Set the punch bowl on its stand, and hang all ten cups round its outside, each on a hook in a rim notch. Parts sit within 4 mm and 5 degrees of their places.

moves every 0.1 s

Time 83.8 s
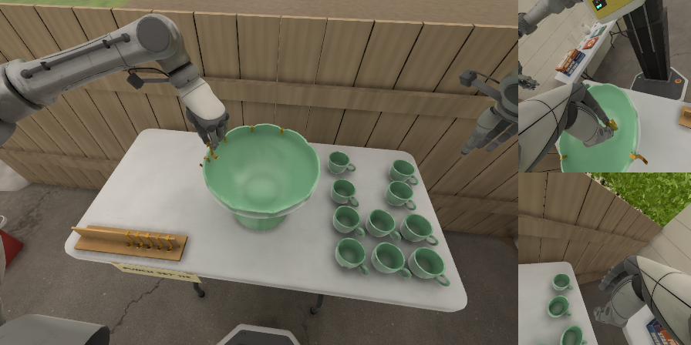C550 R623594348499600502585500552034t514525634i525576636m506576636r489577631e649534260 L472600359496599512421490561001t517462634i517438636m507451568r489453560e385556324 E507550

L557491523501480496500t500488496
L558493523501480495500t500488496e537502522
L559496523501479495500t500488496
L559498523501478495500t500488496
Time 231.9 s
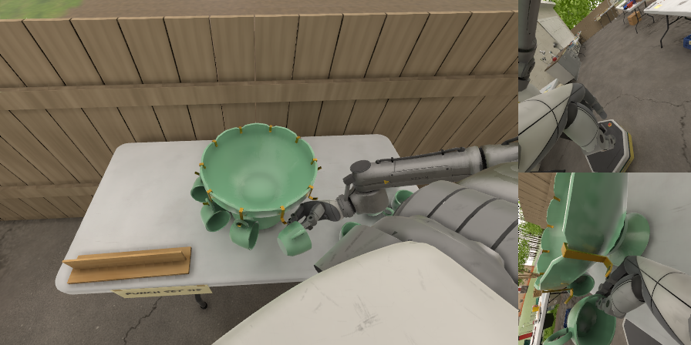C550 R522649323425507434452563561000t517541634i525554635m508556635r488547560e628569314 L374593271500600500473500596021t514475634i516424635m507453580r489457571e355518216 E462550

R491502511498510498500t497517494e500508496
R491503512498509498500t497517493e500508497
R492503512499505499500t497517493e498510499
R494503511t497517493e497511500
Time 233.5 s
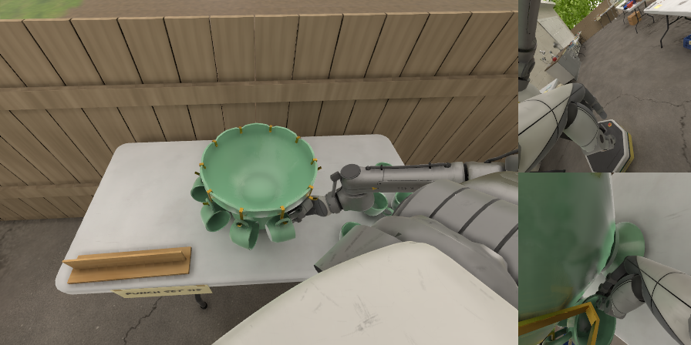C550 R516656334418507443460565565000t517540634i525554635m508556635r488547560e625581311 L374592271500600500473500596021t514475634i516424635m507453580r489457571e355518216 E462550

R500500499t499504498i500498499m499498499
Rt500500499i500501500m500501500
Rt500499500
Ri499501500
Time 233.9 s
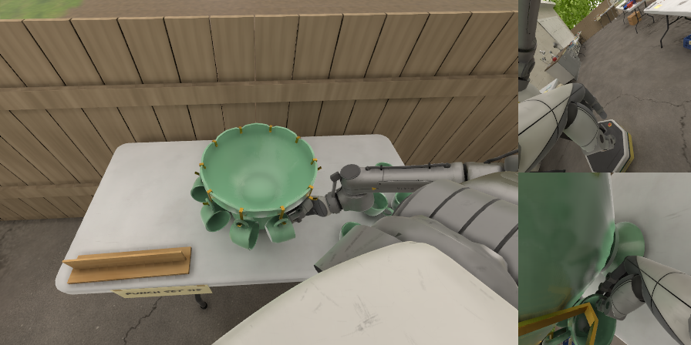C550 R516656334418507443460565564002t517538634i526556636m508557635r488547560e625581311 L374592271500600500473500596021t514475634i516424635m507453580r489457571e355518216 E462550

Rt500499500i500501500m500501500
Rt500498500i500503500m500503500
Rt499494500i500509500m500510500r500499503
Rt498491500i500513501m500513500r501497507
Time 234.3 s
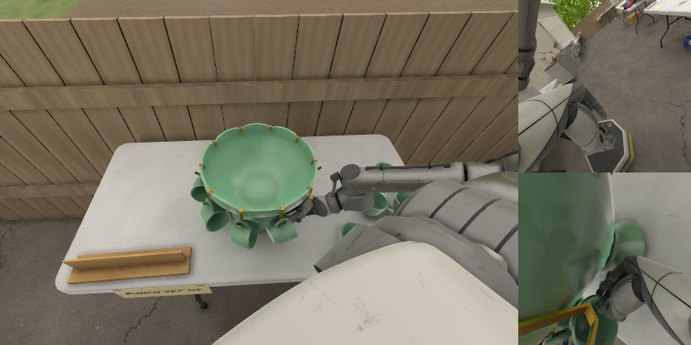C550 R516656334418507443460565564012t516535634i525562635m508563635r489546562e625581311 L374592271500600500473500596021t514475634i516424635m507453580r489457571e355518216 E462550

R501499500t498489500i500513500m500513500r501497507
R503499501i500510500m499508500r500498507
R507499503
R511499505t500499500r500500503
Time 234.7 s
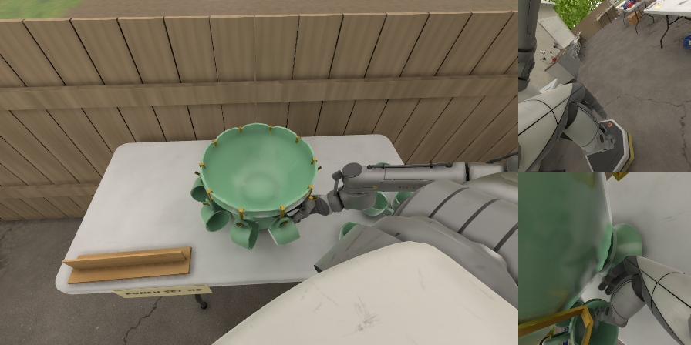C550 R518656335418507443460565565032t514525634i525574636m507574635r489543570e626581310 L374593271500600500473500596021t514475634i516424635m507453580r489457571e356518216 E462550

R515499507501500500500t500501500
R519498508t500502500
R523498508504498499500
R526498506507495498500
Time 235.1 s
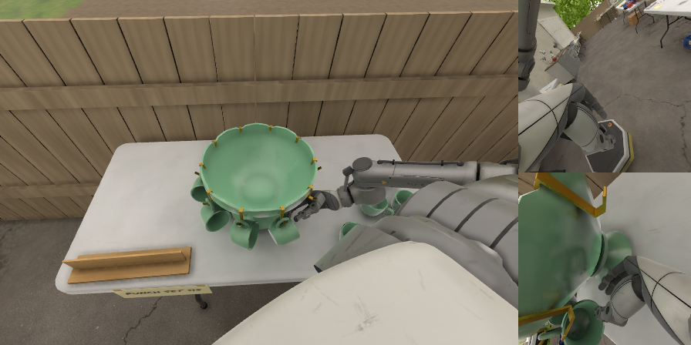C550 R527656339420511441460563567031t515527634i525574636m507574635r489544571e628579307 L374592271500600500473500596021t514475634i516424635m507453580r489457571e355518216 E462550

R529499503511492497500
R531499500515490497500
R533500497518488496500e507486493
R532500495519487496500e507484494
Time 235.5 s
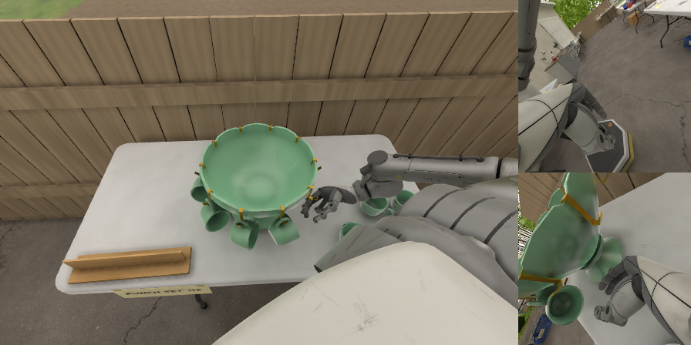C550 R541657339431530434452549573030t515527634i525574636m507574635r489544571e631574303 L374593271500600500473500596021t514475634i516424635m507453580r489457571e355518216 E462550

R531499495519487496500
R531499494519486496500
R531499493519486495500
R531499493518487495500
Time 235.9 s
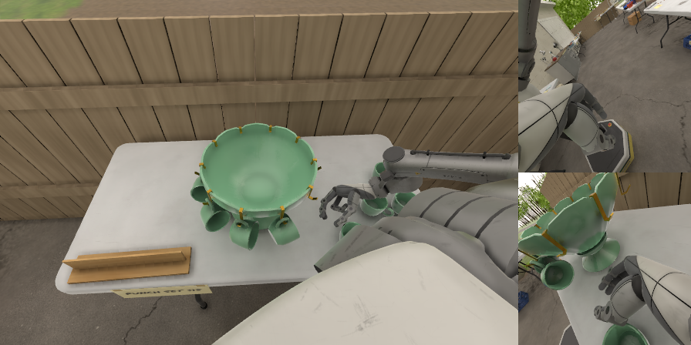C550 R556658336447554434440532574030t515527634i525574636m507574635r489544571e635567298 L374592271500600500473500596021t514475634i516424635m507453580r489457571e355518216 E462550

R528499493517488496500
R524499493514489497500
R517499495510492497500
R510499496506495498500
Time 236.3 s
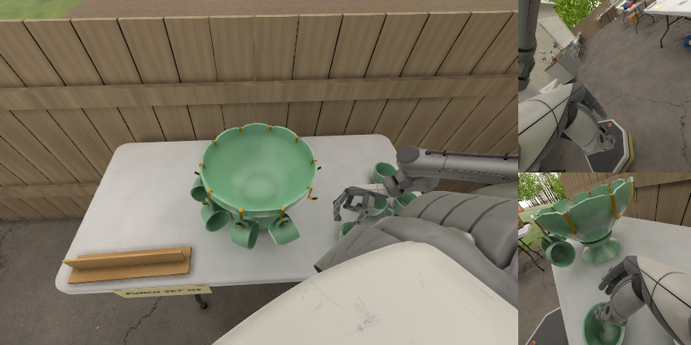C550 R565659335459568439432522570030t515527634i525574636m507574635r489544571e637562293 L374592271500600500473500596021t514475634i516424635m507453580r489457571e355518217 E462550

R504499498503498499500
hold
R500499499
hold
Rt500501500i500497500m500499500
R500502498t501504500i500494500m500496500
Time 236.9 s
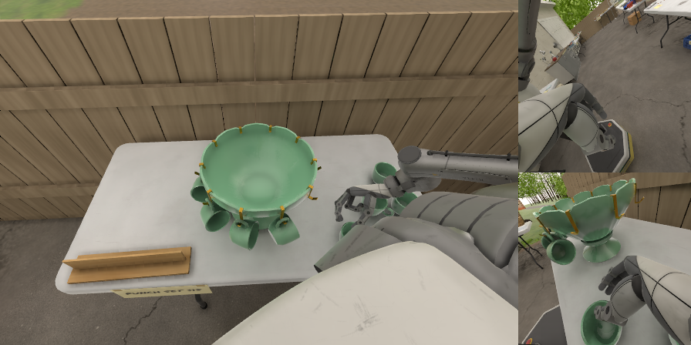C550 R566659334460569440431521569029t515528634i525573636m507573635r489544571e637562292 L374592271500600500473500596021t514475634i516424635m507453580r489457571e355518217 E462550

R500505498i500494500
R500509499t501504500i500494499m500495500
R500512499t501503500i500494499m500495500e497512503
R500513499t500503500i500495500e497511503
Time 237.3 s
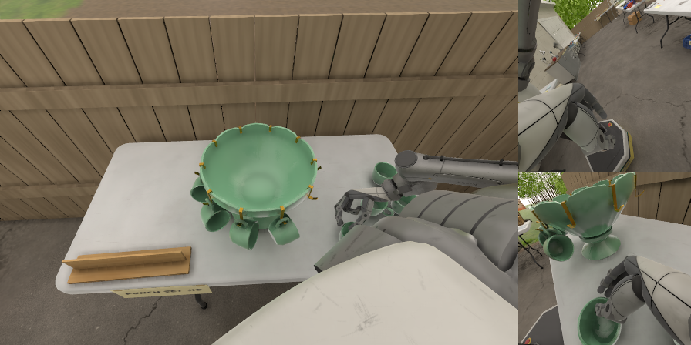C550 R566663334460569440431521569017t516533634i526565635m507567635r489544571e637566292 L374592271500600500473500596021t514475634i516424635m507453580r489457571e355518217 E462550

R501513499t500503500i500496500m500495500e497511503
R500509499t501503500i500496500m500495500e498509501
R500506499t501504500i500495500m500495500e498507502
R500502499i500496500m500495500e499503501
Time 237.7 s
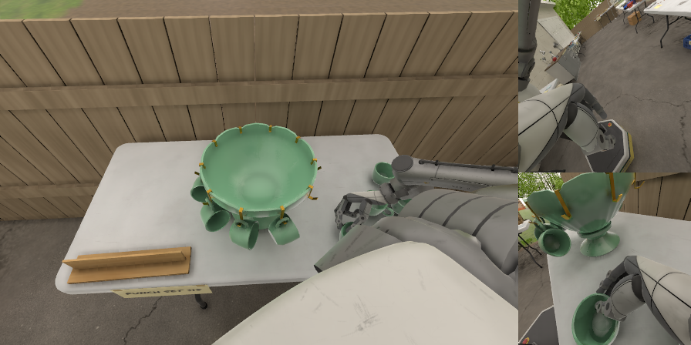C550 R566667334460569440431521569008t516537634i526560635m507562635r489544571e636569292 L374592271500600500473500596021t514475634i516424635m507453580r489457571e355518217 E462550

Rt501504500i500495500m500495500e499501502
Rt501504500i500496500m500495500
Ri500497500m500495500
Rm500499500
Rt500506498i499497499m500497498
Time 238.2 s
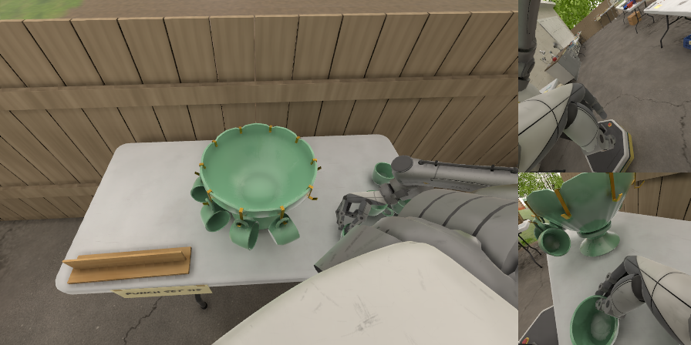C550 R566668334460569440431521569001t517539634i526556636m507557636r489544571e636570292 L374593271500600500473500596021t514475634i516424635m507453580r489457571e355518217 E462550

Rt501513495i498494497m499494496r500500497
Rt502518493i498492496m499492495
Rt501517494r500500497
Rt501516494i498492497m500492496r500500497
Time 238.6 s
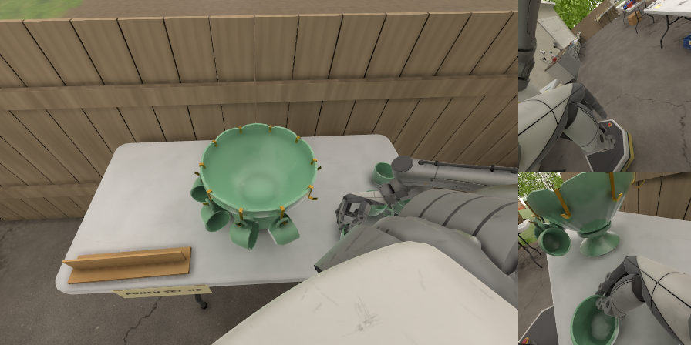C550 R566668334460569440431521569000t517541633i526554635m506556635r489544568e636570292 L374593271500600500473500596021t514475634i516424635m507453580r489457571e355518217 E462550

Rt501516494r500500497
R500494499t501516494r500500497
R500489499t501516494r500501497
R500481499t501517494r500501497
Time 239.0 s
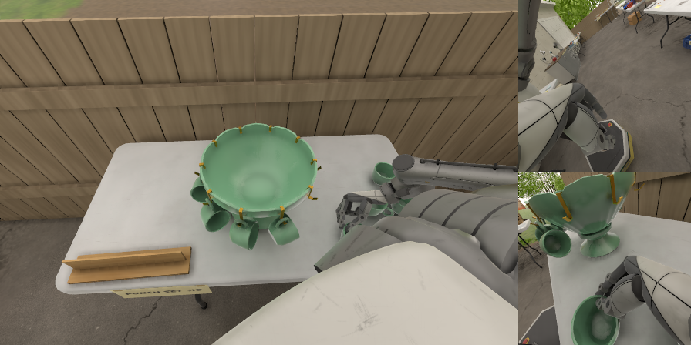C550 R566666334460569440431521570000t517541634i526554635m507557635r489544565e636568292 L374593271500600500473500596021t514475634i516424635m507453580r489457571e355518217 E462550

R500473499t501517494r500501497
R499466499t501517494i498493497r500501498e504471501
R498465499498501500500t501517494r500501498e503470502
R496470501495503500500t501517494r500501499e500476506
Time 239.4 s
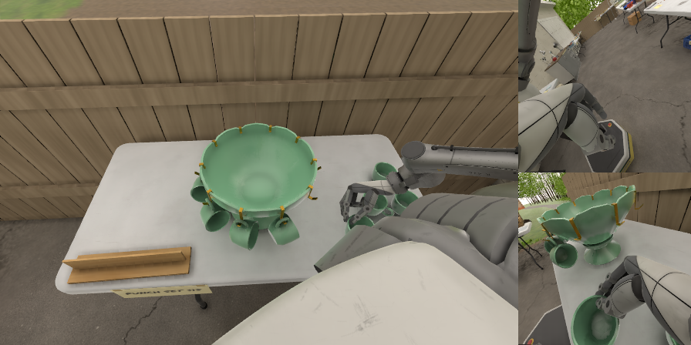C550 R566653334460569440432521570000t517541634i526554635m507557635r489545561e638556292 L374592271500600500473500596021t514475634i516424635m507453580r489457571e355518217 E462550

R494477503491507499500t501517494r500501499
R492487505487511497500t501516494
R492495505484514496500t501516494
R493499504483516496500t501516494e496495514
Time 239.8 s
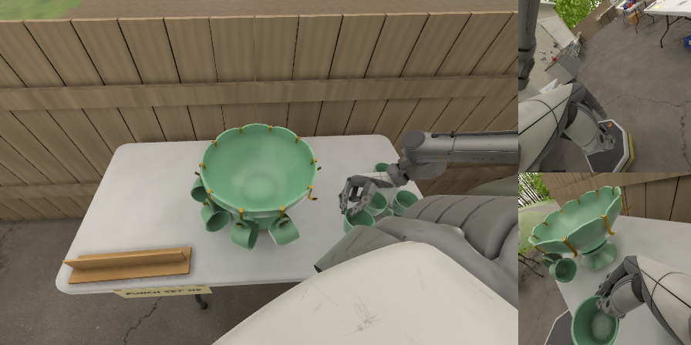C550 R563647336453559435444536574000t517541634i526554635m507557635r489546560e636549298 L374593271500600500473500596021t514475634i516424635m507453580r489457571e355518217 E462550

R494501502482517496500t501517494e496497511
R496501500481517497500t501517494
R498502500481517497500t501517494
R499503499481517497500t501516494
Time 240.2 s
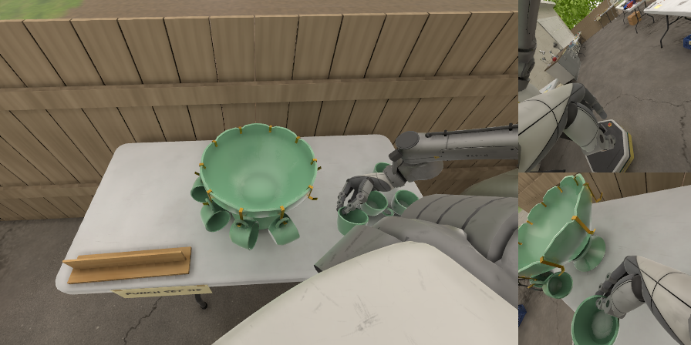C550 R560647338438543434465560572000t517541634i526554635m507557635r489546560e635547302 L374593271500600500473500596021t514475634i516424635m507453580r489457571e355518217 E462550

R499503498481517497500t501516494
R500504497481516497500t501516494e499504504
R499504497480516498500t501516494e500508502
R498504497479516499500t501516494
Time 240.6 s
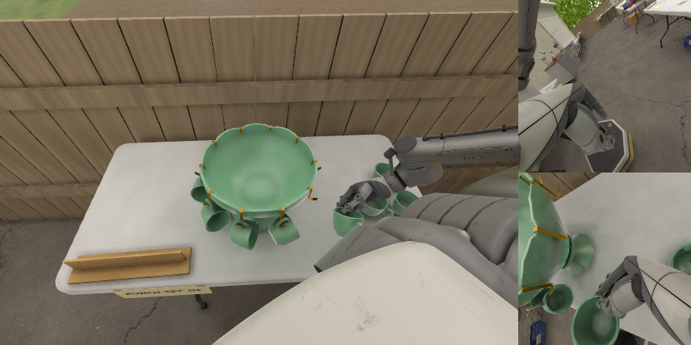C550 R559648337423526442483580558000t517541634i526554635m507557635r489546560e634548304 L374593271500600500473500596021t514475634i516424635m507453580r489457571e355518216 E462550

R497505497479515499500t501516494
R496506498479515499500t501516494e499511502
R494506499479515499500t501516494e500515499
R492505499479514500500t501516494e500518498
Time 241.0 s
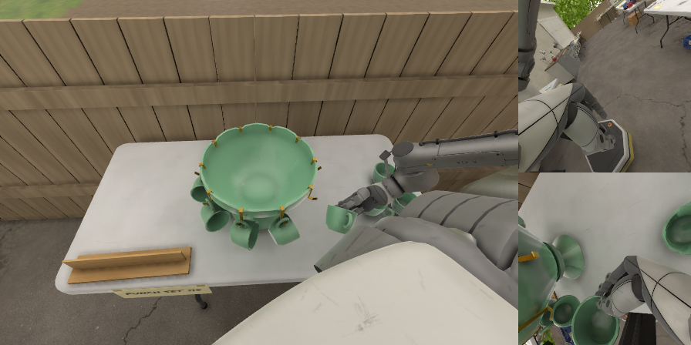C550 R557650337411510455494595532000t517541634i526554635m507557635r489546560e634552305 L374592271500600500473500596021t514475634i516424635m507453580r489457571e355518216 E462550

R490504499478513500500t501516494e500517498
R489503500480512500500t501516494i498494498e500519496
R489502500483510500500t501516494e500515497
R492500499488507500500t501516494i498493497
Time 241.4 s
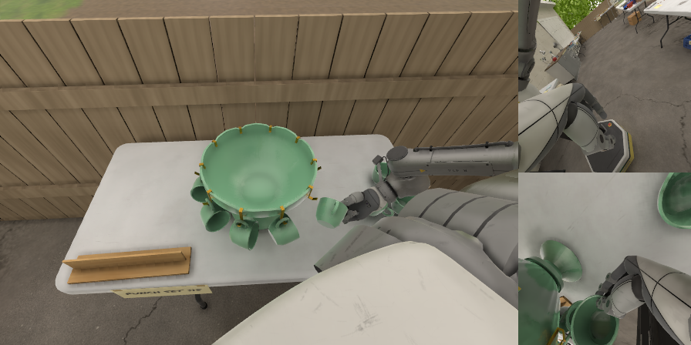C550 R553652338405499469497600506000t517541634i526555635m507557635r489546560e634560303 L374593271500600500473500596021t514475634i516424635m507453580r489457571e355518216 E462550

R495499499493504500500t501516494
R498499499497502500500t501516494
Rt501516494
Rt500516494
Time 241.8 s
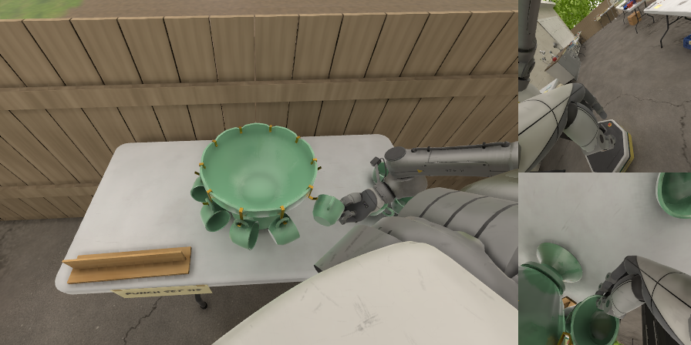C550 R551652339403496475497600496000t517542634i526555635m507557635r489546560e634560304 L374592271500600500473500596021t514475634i516424635m507453580r489457571e355518216 E462550

Rt500516494
R499499500t500516494
R497500501499500499500t500516494
R494500503498500499500t500516494
